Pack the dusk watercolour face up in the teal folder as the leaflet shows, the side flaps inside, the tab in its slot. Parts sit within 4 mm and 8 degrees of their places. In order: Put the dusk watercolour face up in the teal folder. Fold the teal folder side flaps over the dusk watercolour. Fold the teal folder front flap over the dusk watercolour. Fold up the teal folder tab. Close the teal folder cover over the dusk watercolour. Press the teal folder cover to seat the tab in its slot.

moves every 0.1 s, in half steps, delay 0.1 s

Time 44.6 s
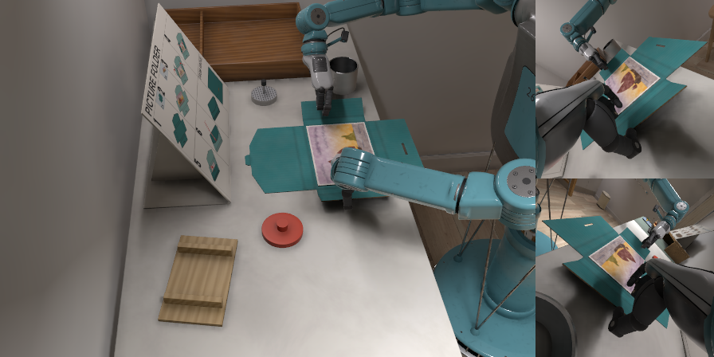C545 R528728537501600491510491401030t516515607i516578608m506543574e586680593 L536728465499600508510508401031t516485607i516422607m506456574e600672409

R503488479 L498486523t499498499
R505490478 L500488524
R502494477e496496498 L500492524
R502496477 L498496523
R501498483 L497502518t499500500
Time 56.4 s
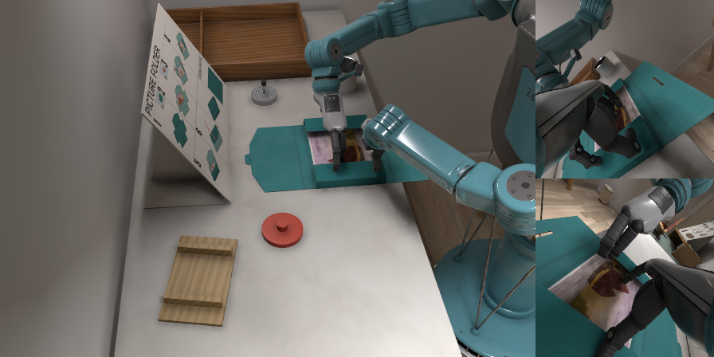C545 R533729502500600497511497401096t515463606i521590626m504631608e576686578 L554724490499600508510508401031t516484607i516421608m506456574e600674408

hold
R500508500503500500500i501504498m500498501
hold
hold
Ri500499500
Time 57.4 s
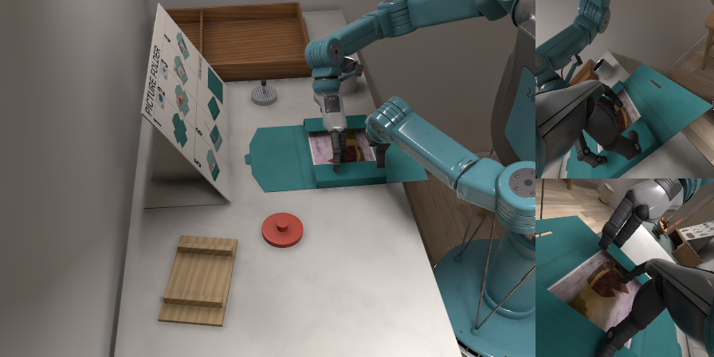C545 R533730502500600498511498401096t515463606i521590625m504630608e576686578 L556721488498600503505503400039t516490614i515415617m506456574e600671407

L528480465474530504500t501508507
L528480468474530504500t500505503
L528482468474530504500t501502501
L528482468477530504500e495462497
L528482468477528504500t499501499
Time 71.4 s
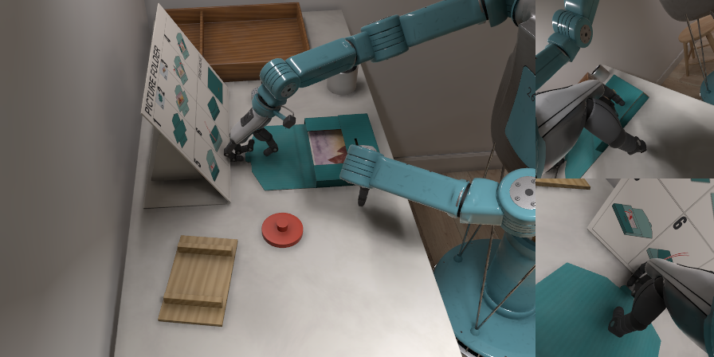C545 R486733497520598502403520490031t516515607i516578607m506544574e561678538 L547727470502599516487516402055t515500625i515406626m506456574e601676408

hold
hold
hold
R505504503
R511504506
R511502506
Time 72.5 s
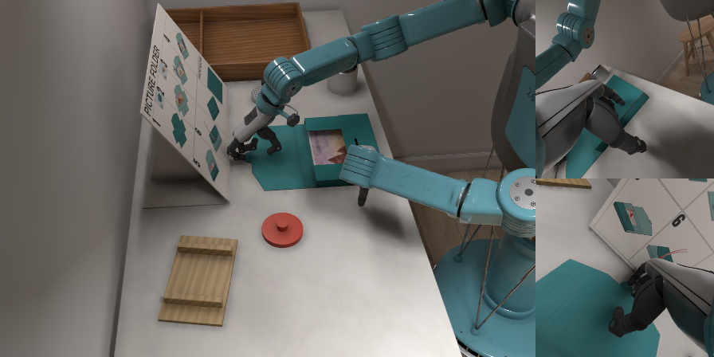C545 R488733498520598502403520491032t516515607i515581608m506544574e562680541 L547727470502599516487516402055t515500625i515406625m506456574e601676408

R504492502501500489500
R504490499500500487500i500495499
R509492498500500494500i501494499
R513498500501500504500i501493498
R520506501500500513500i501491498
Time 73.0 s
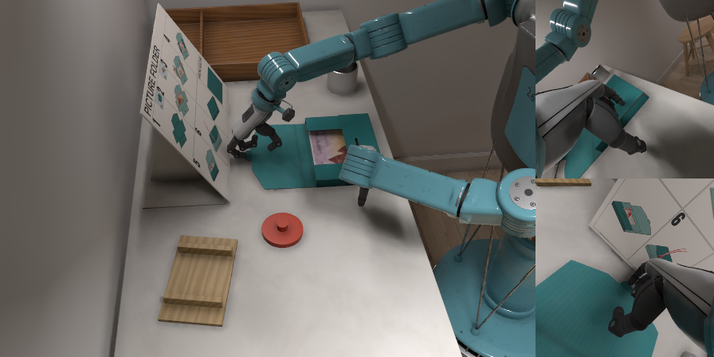C545 R489731499527596502404527491033t516515607i515583609m506544574e560677539 L547727470502599516486516402055t515500625i515405626m506456574e601676408

R523510499497498518500e518532558 Li499506500
R521514497497498521500i501490498
R519518497497498521500
R513514497i501490498 Li498506500
R510508497500500503500i501490498
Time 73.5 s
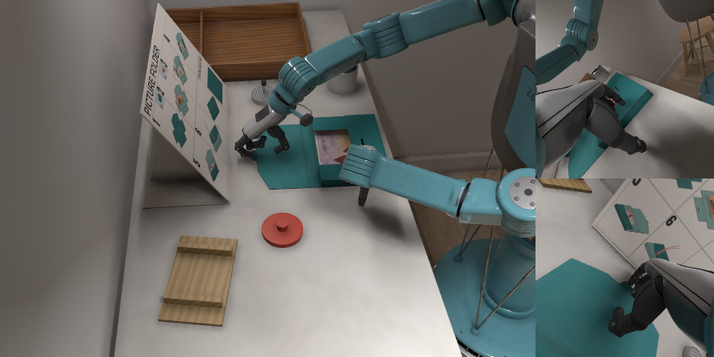C545 R492732499512599501401512491032t516515607i515581608m506544574e565684551 L547727470502599516486516402055t515500625i516406625m506456574e601676408

R506500495
R499490496500498500500i501491499 Li498506501
R471484494498498507500
R442482494499500514500
R449488496500500513500i499503501
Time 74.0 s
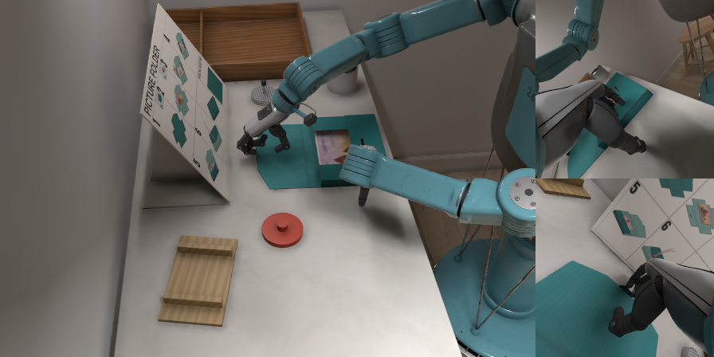C545 R490730499506600500401506491027t516515607i517571606m506544574e564684551 L547727470502599516486516402055t515500625i515405625m506456574e601676408

R472494498i499506502 Li498507501
R489498499500500503500i499507501
hold
hold
hold
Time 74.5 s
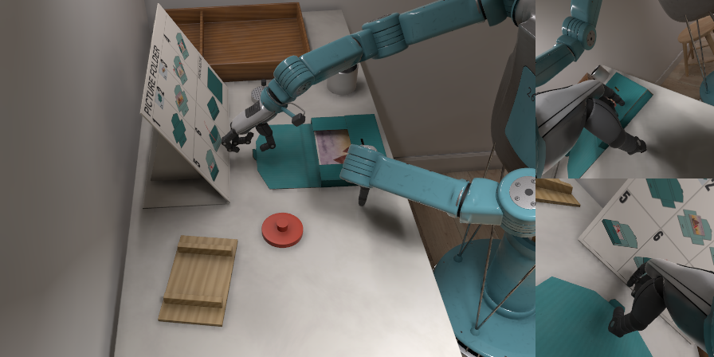C545 R483728498500600500400500491030t516515607i516578607m506543574e563682548 L547727470502599516486516402055t515500625i515406625m506456574e601676408

R508506503501502489500
R515510505502502477500
R520510504502504472500
R521510506501504473500
R515514503501502483500
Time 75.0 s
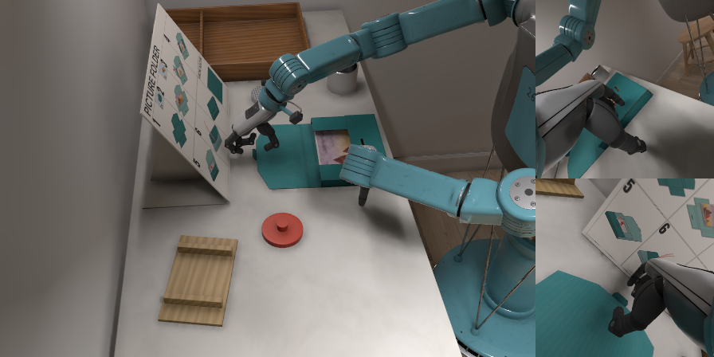C545 R486730499513599501401513493031t516515607i516578607m506543574e562681545 L547727470502599516486516402054t515500625i515406625m506456574e601676408

R510520502 Li499507501
R508518501
R508510501
R508502501
R508496501499500498500
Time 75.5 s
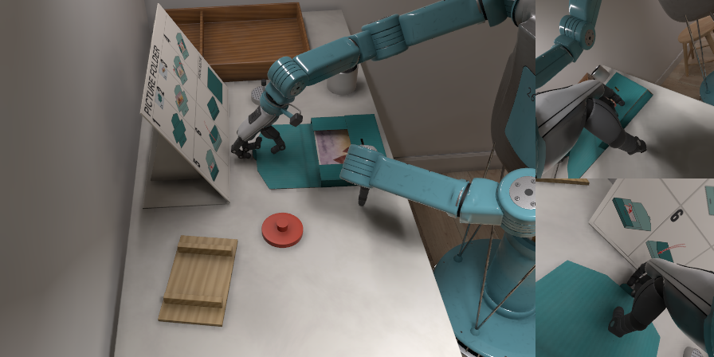C545 R490733499520598502402520493031t516515607i516578607m506543574e562681544 L547727470502599516486516402054t515500625i515406625m506456574e601676408

R507496502499500496500
R506496500501500492500
R503494500501500489500
R503492500501500489500
R506494500
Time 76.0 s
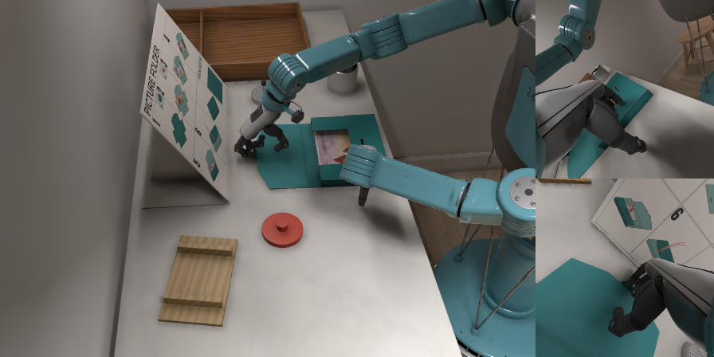C545 R493732500525597502403525493031t516515607i516579607m506543574e562681544 L547727470502599516486516402054t515500625i515406625m506456574e601676408

R510500499501500504500
R514506501499500514500i500499501
R520510501499500520500i500498501e517524551
R520514501498500523500
R516518500497500521500i501494499
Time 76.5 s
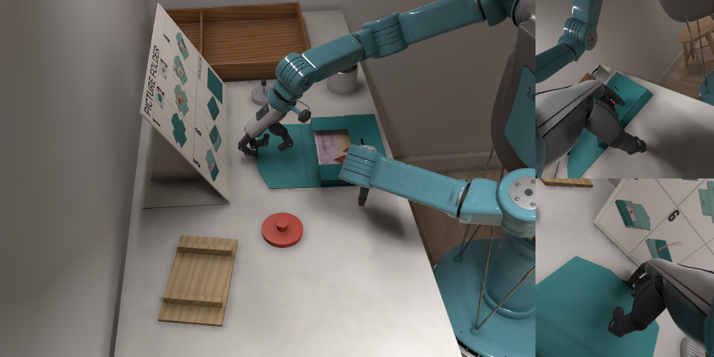C545 R495731500519598502402519494033t516515607i515583609m506543574e564683550 L547727470502599516486516402054t515500625i515406626m506456574e601676408

R510516499498500513500i501492499
Ri501493499
R500508500i501496499 L499508498i500507501
L500504497
L507504496
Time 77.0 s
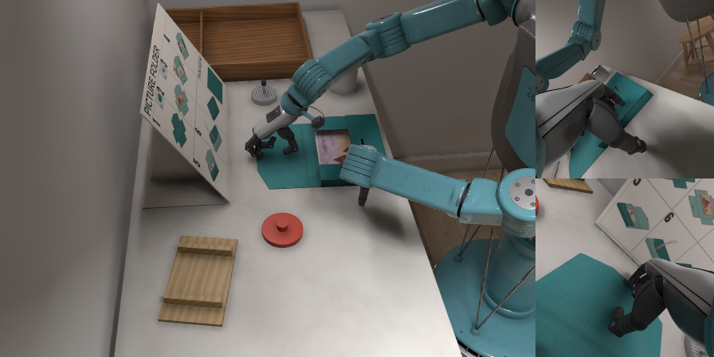C545 R497734500508600500401508493029t516515607i516576607m506543574e567687556 L547727470502599516486516402054t515500625i515406626m506456574e601676408

Ri499501501 L513504494e504494480
L518504493i501506500
Ri499502501 L517506496
R500504500i499503501 Li502504500
R500502500 L503510500i502503501
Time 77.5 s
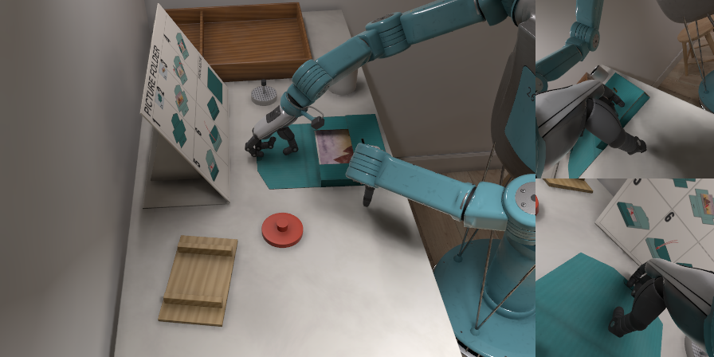C545 R497734500508600500401508493029t516515607i516575607m506543574e567687556 L549726470501599515487515402053t515500625i513408625m506456574e602675404

R497492500i499504502 L500512500
R490480501501500502500 Li503503501
R465476499501500507500i499503501 L503512500
R442480497499500514500i500500499 Li502503501
R452488496499500511500
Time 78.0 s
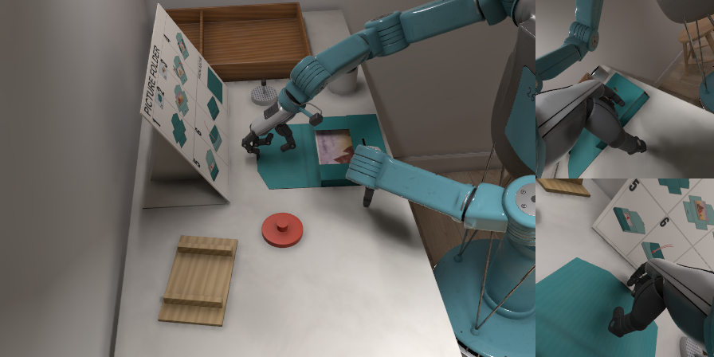C545 R494730500506600501400506493031t516515607i516579608m506543574e565685554 L549727469502599516487516402054t515500625i515407625m506456574e603675404

R475494498501500507500 Li502502501
R489498499 Li502502500
hold
R500500500498500501500
hold
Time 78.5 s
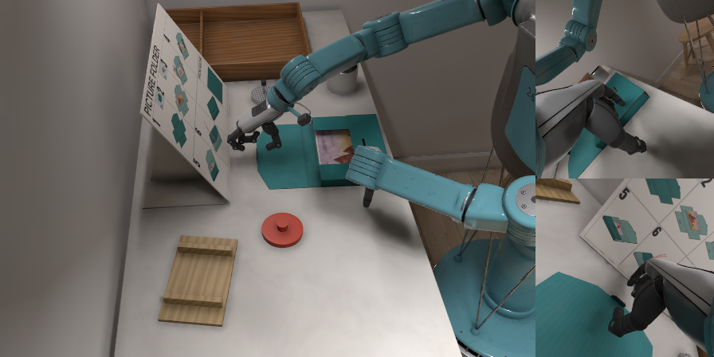C545 R487729499500600500400500493031t516515607i516579607m506543574e564683551 L549727469502599516487516402054t515500625i515407625m506456574e603676404

Li502502501
Rt500502499i500497500
R500504503t501504499i501495500
Li502501501
R500506503t501505500i501495500
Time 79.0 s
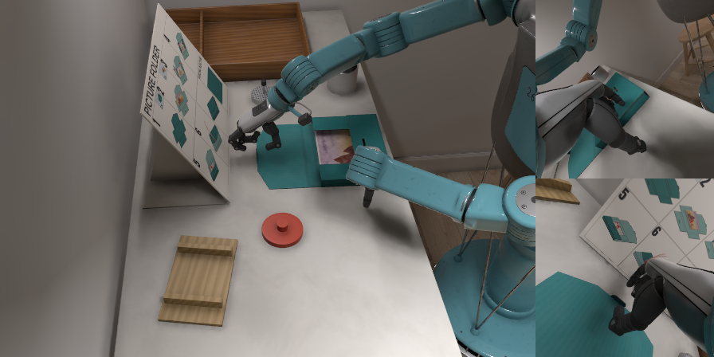C545 R487729499500600500400500494026t516518607i516575607m506543574e564684552 L549727469502599516487516402054t515500625i515406625m506456574e603676404

R498510501i500495500
R498514501t500503500i500495500
R500516500t500502500i500495500 Li502501500
R500516500i501495500
R500516500t500503500i500495500
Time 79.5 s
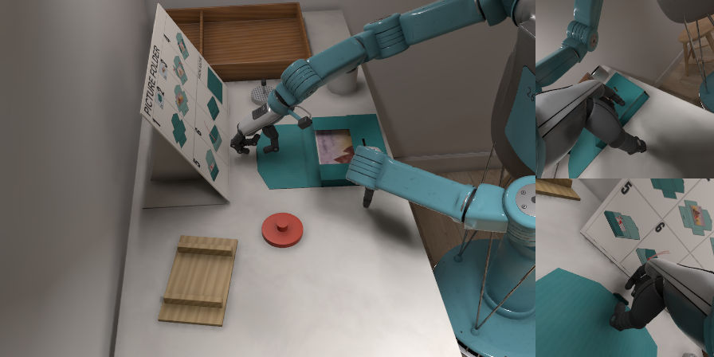C545 R487732500500600500400500493018t517523607i517568608m506543574e565685551 L549727469502599516487516402054t515500625i515406626m506456574e603676404

R500512500t501504500i501495500
R500508500t501504500i501495500m500500501
Rt501504500i501495500
R500502500t500504500i500495500
Rt500504500i500495500 Li501501500
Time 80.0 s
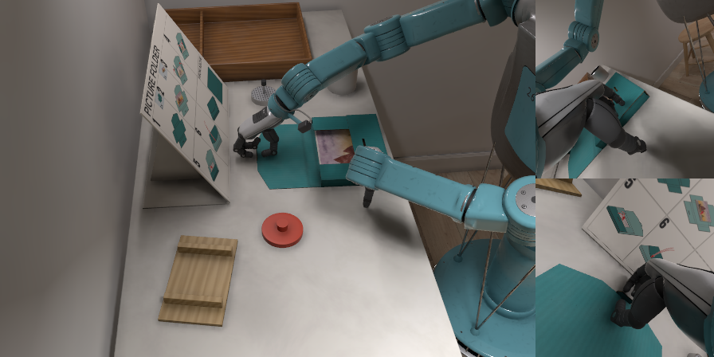C545 R487734500500600500400500494009t518528607i518561608m506543574e565686551 L549727469502599516487516402054t515500625i515406625m506456574e603676404

Rt500504500i500495500
Rt500504500i501495500
Rt500504500i501495500
Rt500504500i501495500
Rt500504499
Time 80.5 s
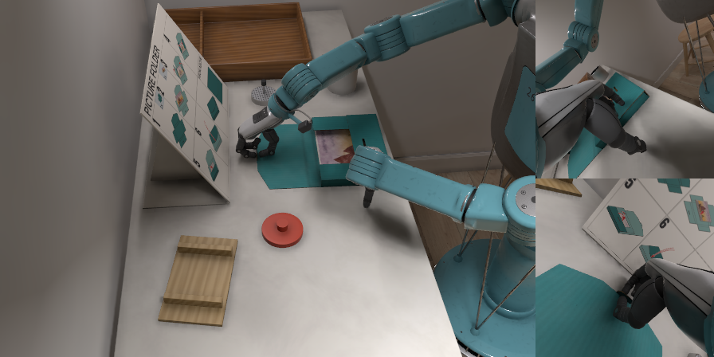C545 R487734500500600500400500494000t518534607i519554608m506543574e565686551 L549727469502599516487516402055t515500625i515406625m506456574e603676404

Rt500504499i500500499
hold
Rt500500499i500497498m500500499
Rt501502498i501493497m500500497 Li502502501
Rt501505496i502490495
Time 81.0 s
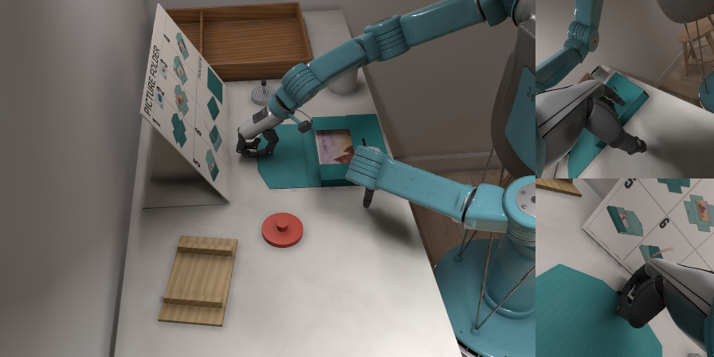C545 R487734500500600500400500494000t518537606i519552608m506543574e565686551 L549727469502599516487516402055t515500625i515406625m506456574e603676404

R500492500t501507496m500500497 Li501502501
R502482499500500503500m500500497
R502476499500500506500m500500497
R503474500499500508500m500500497
R504472499499500511500m500500497
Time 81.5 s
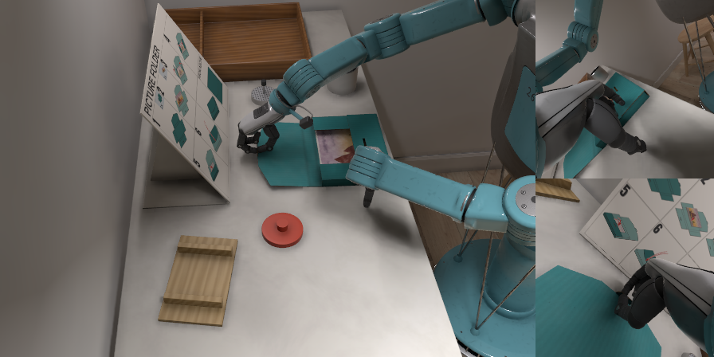C545 R487730500497600500400497494000t518537606i519551608m506543569e565685552 L549727469502599516487516402055t515500625i516405626m506456574e603676404

R507468499499500514500m500500497
R513462500499500520500
R518458503499500527500i502492495m500500497e511502541
R523456502499500530500 Li500503501
R525456502499500533500
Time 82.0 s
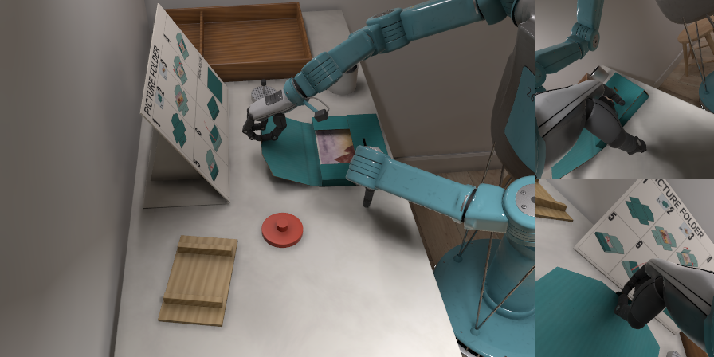C545 R489720500478598499403478494000t518537606i519550608m506544565e567686560 L549727469502599516487516402055t515500625i516405626m506456574e603676404

R531456502497500534500m500501499
R535458501497500534500
R538464501497500534500
R539468503499500535500 Li500503500
R538472501499500533500
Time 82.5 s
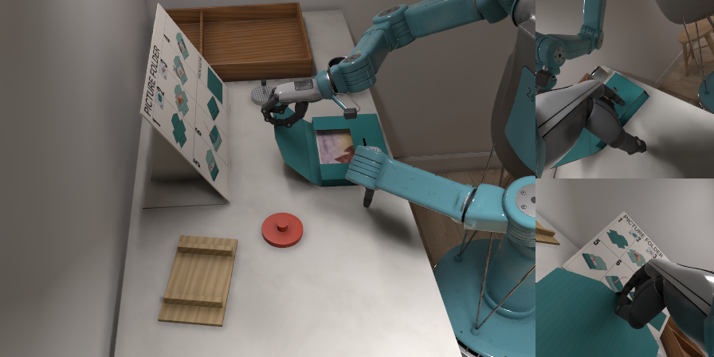C545 R497708500448585496415448495000t518537606i519550608m506544563e573689569 L549727469502599516487516402055t515500625i515406626m506456574e603676404

R535478501498500528500
R524486500500500518500e510504512 Li500503500
R513494500501500510500
R503498500
hold
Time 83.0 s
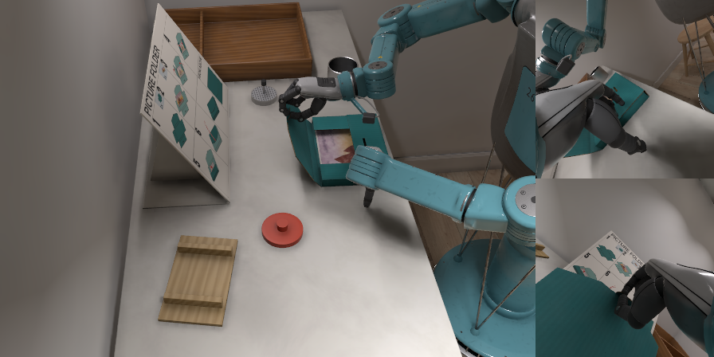C545 R504703501433574496426433495000t518537606i519550608m506544563e577692574 L549727469502599516487516402055t515500625i515405625m506456574e602676404

hold
Rt500504498i501496497
Rt500501500i500499500
Rt500499500i500501500
Rt500498500i500502500
Rt500497500i500502500
Rt500496500i499504500m500500501
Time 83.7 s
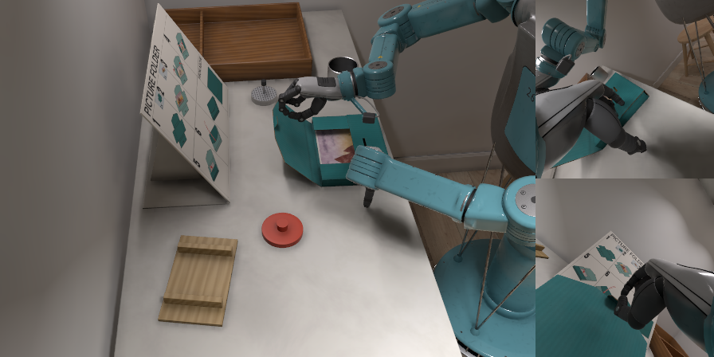C545 R504703501433574496426433495000t518536606i519552608m506544563e577692574 L549727469502599516487516402055t515500625i515405625m506456574e602676404

Rt499492501i498512500m500499505
Rt499488501i498516500m500499504
Rt497484501i498518499m500499507 Li501504501
Rt497484507i498518502m500500506
Rt498484514i498517511m500500506
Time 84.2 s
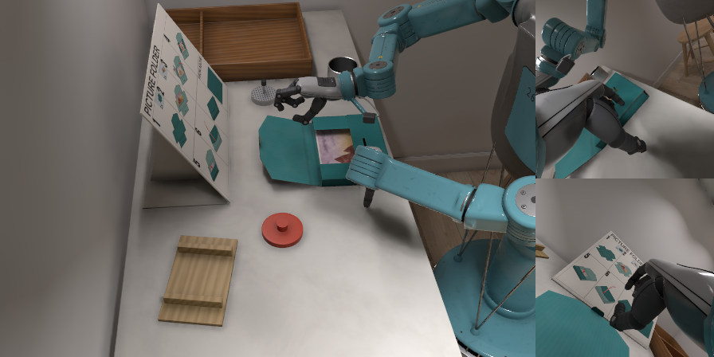C545 R504703501433574496426433495023t516520608i517571608m506543570e577692574 L549727469502599516487516402055t515500625i515405625m506456574e602676404

Rt500489513i499510510
Rt498494506i499506507
Rt498500499i500502502
hold
Rt502501498
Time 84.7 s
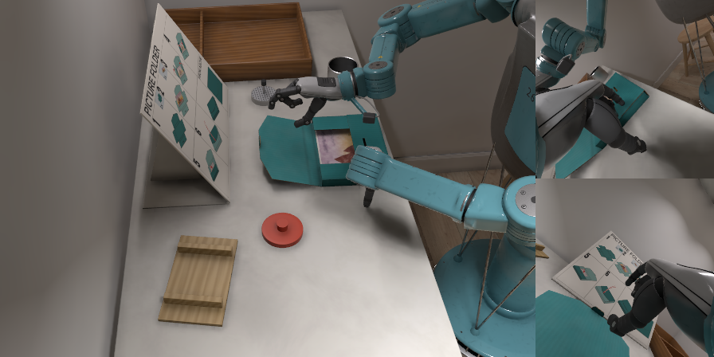C545 R504703501433574496426433495043t513507620i515586619m506543574e577692574 L549727469502599516487516402055t515500625i515405625m506456574e602676404

R495504504503496495500 Li500505501
R489508512507486484500
R483508517510478478500
R482508518512474474500
R482510518512474474500
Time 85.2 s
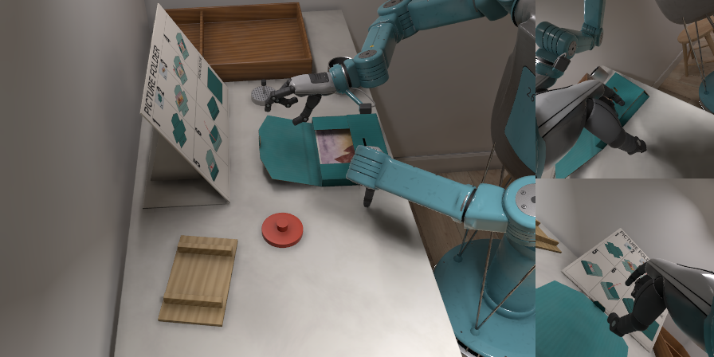C545 R502705503443582494420443482042t515508618i515586619m506543574e577687578 L549727469502599516487516402054t515500625i515406626m506456574e602676404

R482510518512474474500
R482510518512476474500
R482508518512476474500
R483510517512474474500
R482510518512474474500
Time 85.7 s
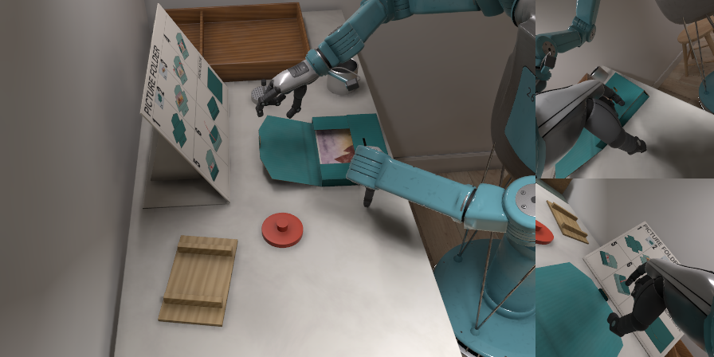C545 R498708508466594494416466458042t515508618i515586619m506543574e574677583 L549727469502599516487516402054t515500625i515406625m506456574e602676404

R482512516511476472500
R482512516511476472500
R482512516512476474500
R482510516513474475500 Li501505501
R483512514512476477500
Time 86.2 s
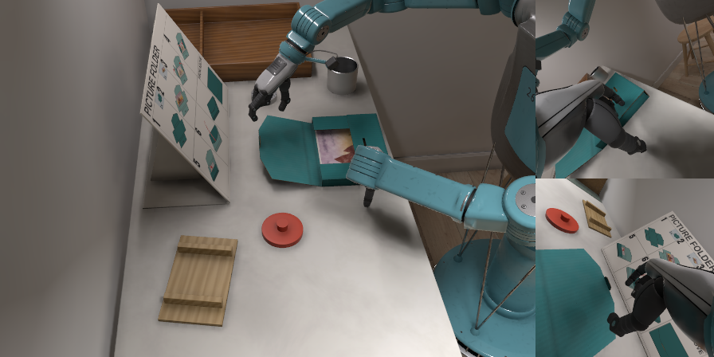C545 R494711512490599499423492437042t515508618i515586619m506543574e569670579 L549727469502599516487516402054t515500625i515406626m506456574e602676404

R485510513510478478500
R488508510508482482500
R492506507505488488500
hold
Li501505500
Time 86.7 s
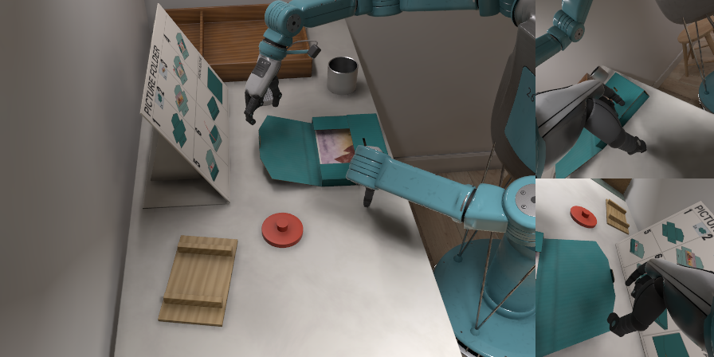C545 R492713515506600506434508425042t515508618i515586619m506543574e564668570 L549727469502599516487516402055t515500625i515406626m506456574e602676404

hold
hold
hold
R494524500505500496500
R492548499509500492500
R496556498509500492500e491508471
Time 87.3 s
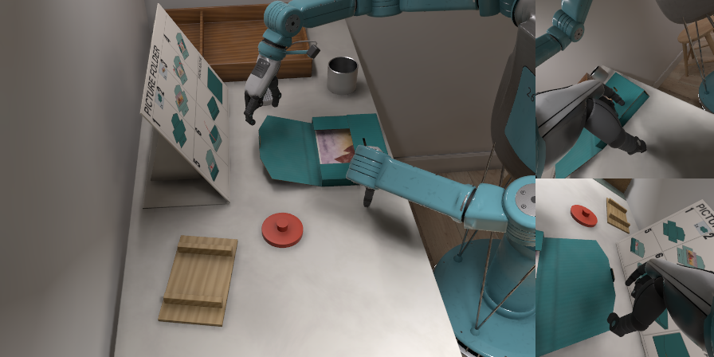C545 R491715516506600507434510425042t515508618i515586619m506543574e563668568 L549727470502599516487516402055t515500625i515406625m506456574e602676404

R506548500508500493500e497506487
R521530503 Li500505502
R535514501502500499500
R531490502
R523468502
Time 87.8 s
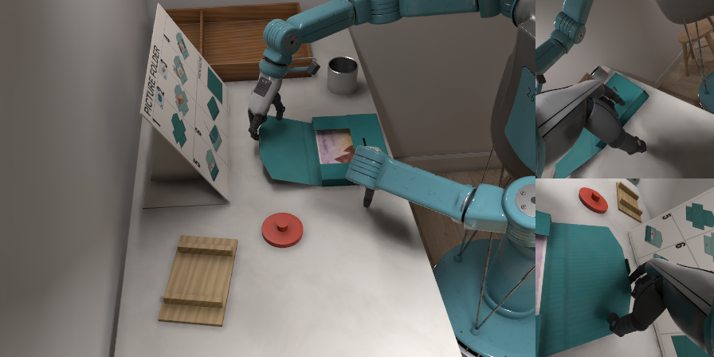C545 R495725516511599513435517426042t515508618i515586619m506543574e563670568 L549727469502599516487516402055t515500625i515405626m506456574e602676404

R524458500 Li501505500
R528454502
R531450502i501498500
R537450503500496500500
R548452504498492501500i501498500 Li500505501
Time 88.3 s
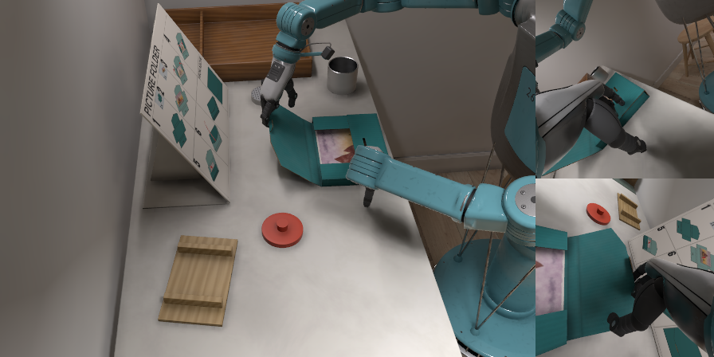C545 R502714516511599513435517426043t515508618i515587619m506543574e566666575 L549727470502599516487516402054t515500625i515406625m506456574e602676404

R558454506496488501500
R569460509494482502500
R577472510494474502500i500499501
R583486511493470504500
R583500511493468501500
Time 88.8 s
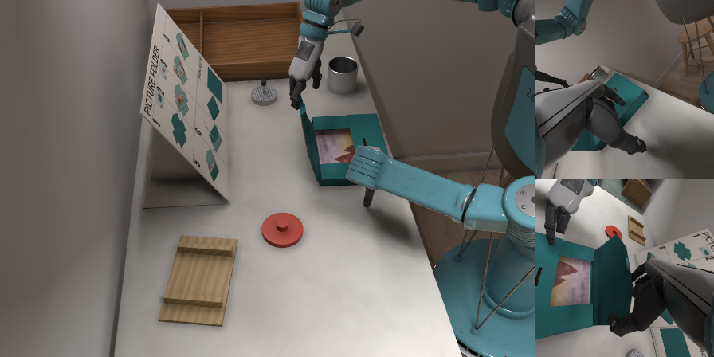C545 R519703518506599511445512417042t515508618i515587619m506543574e573663588 L549727469502599516487516402055t515500625i515406625m506456574e602676404

R573516511494464500500e540490540
R560528509497462500500e529492528 Li501506501
R549538508499462498500
R542544506500464497500i501498499
R534546505502474499500
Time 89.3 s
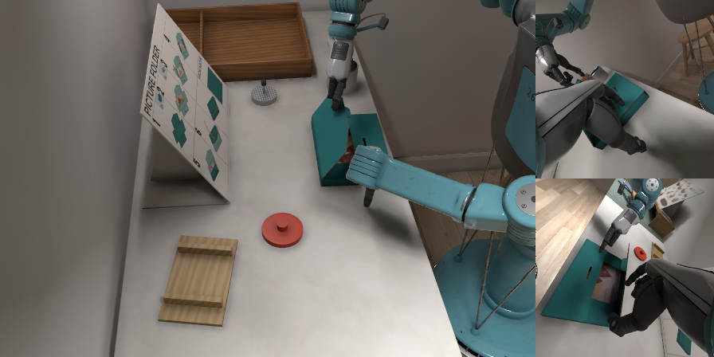C545 R537707521501600508475508404042t515508618i515586620m506543574e583661598 L550727470502599516487516402054t515500625i515406626m506456574e603676404

R527544503502484499500
R518532503
R508518501500496500500
Ri500500501
Li501506500
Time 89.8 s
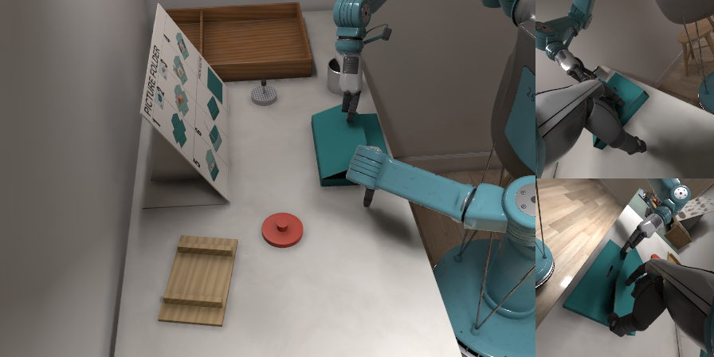C545 R543716522500600508489508401041t515508618i515585619m506543574e585663599 L550727470502599516487516402054t515500625i515406625m506456574e603676404

hold
Ri501501500
Li501506501
R501506502 L502506499
R503508500i501502500 L502500499
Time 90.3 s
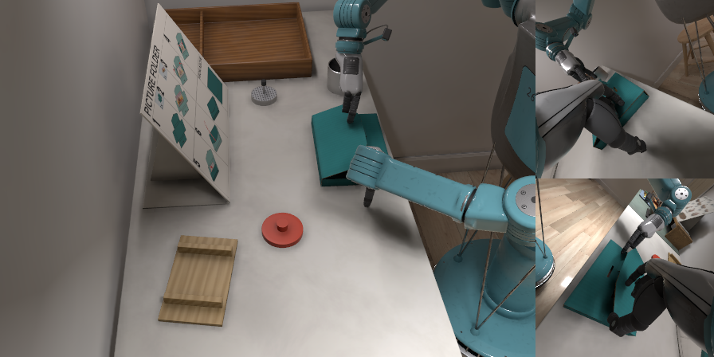C545 R543716522500600508489508401041t515508618i515585619m506543574e585663599 L550727470502599516487516402055t515500625i515405625m506456574e603676404

R503510500 L503494500
R503508500 L506490500
R504508502500502500500 L506488500
R504508502 L506488500i501502501
R504508502i500500501 L506488500i501501501
